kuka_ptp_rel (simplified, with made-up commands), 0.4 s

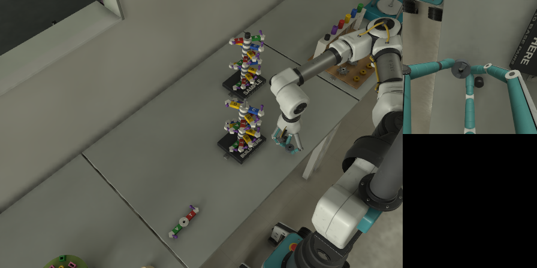R joints 95 60 -104 132 -100 86 -92, 334 -210 807, -2 -10 -99, 96 -26 1, 20, tips 0 -36 199, 6 2 200, -6 3 199. Torso joints 289. Base. Camera 35 449 1936, 42 -35 -84, -70 -71 -6

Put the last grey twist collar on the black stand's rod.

PTP_REL {A1 10.19, A2 -0.60, A3 6.00, A4 -4.23, A5 14.02, A6 8.15, A7 -2.72}
GRIP(5.4)
SET_torso({t1 2.2})
